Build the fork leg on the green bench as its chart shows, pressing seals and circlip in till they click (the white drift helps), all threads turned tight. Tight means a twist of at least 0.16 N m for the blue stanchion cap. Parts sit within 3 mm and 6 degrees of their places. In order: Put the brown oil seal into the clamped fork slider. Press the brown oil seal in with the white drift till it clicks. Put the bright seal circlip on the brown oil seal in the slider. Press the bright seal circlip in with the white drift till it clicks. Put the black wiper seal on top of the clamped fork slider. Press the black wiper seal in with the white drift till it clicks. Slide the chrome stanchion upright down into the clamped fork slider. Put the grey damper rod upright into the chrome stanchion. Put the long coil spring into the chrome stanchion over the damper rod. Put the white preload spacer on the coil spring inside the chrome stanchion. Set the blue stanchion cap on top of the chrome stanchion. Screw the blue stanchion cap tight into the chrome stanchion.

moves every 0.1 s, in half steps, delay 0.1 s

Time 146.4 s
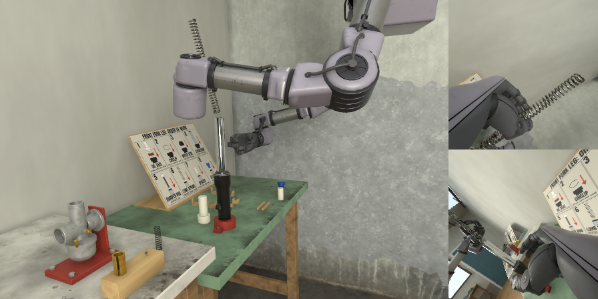C510 R517546538506500400400500494044t515517624i523576626m505576625r489540566l473537560e605510563 L488484478557464574580502440016t515471624i522440626m505440625r488457556l472460551e558499403

L502500500
hold
hold
hold
hold
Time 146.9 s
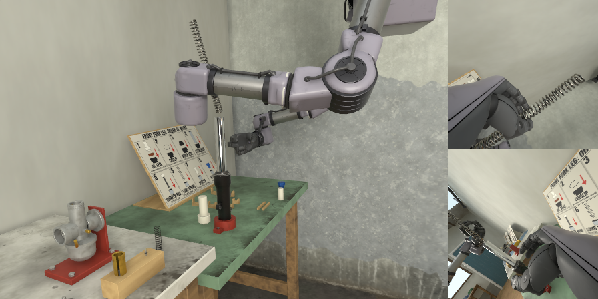C510 R517546538506500400400500494044t515517624i523576626m505576625r489540566l473537560e605510563 L489484478557462573579503439016t515471624i522440626m505440625r488457556l472460551e558499404

L500500502
hold
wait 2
L500504500
L498510500498500498500
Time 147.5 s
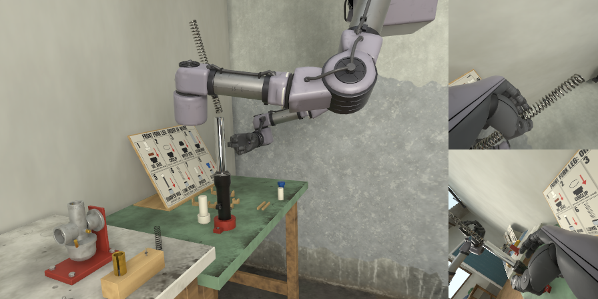C510 R517546538506500400400500494044t515517624i523576626m505576625r489540566l473537560e605510563 L489485478557462573579503439016t515471624i522440626m505440625r488457556l472460551e558499404

L498514500498500496500
L498512500
L496510496
L494506494
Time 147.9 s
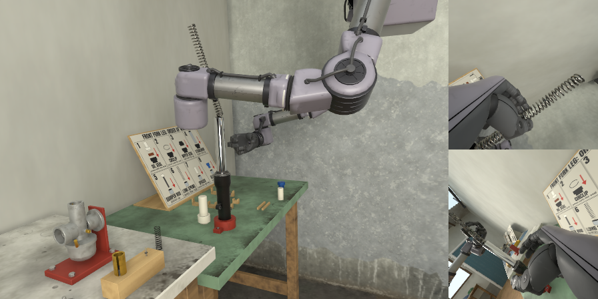C510 R517546538506500400400500494044t515517624i523576626m505576625r489540566l473537560e605510563 L488487478557462573579501439016t515471624i522440626m505440625r488457556l472460551e558500405

L492504492
L494504494
L496502496498500500500
L498500498496500502500
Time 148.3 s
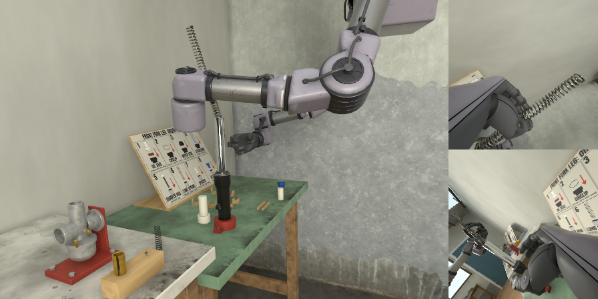C510 R517546538506500400400500494044t515517624i523576626m505576625r489540566l473537560e605510563 L487488477557462573579501439016t515471624i522440626m505440625r488457556l472460551e557499405

L504496504490500507500
L511494515485500513500
L517492521481500517500
L519494525479500517500
